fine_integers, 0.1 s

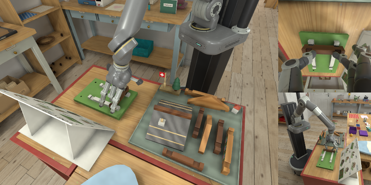R 655 84 88, 12 -20 -97, 85 52 0, 52, tips 0 -39 176, 30 95 176, 0 36 178, -30 95 176. Camera 817 610 633, -32 -62 -71, -86 51 -5
65479,8405,8844,14282,25572,-1764,5216,0,-3942,17552,3034,9499,17578,0,3604,17750,-3034,9498,17579

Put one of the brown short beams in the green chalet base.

65488,8391,8271,14281,25569,-1758,3755,0,-2991,17373,3034,9510,17570,0,2172,17398,-3034,9508,17571
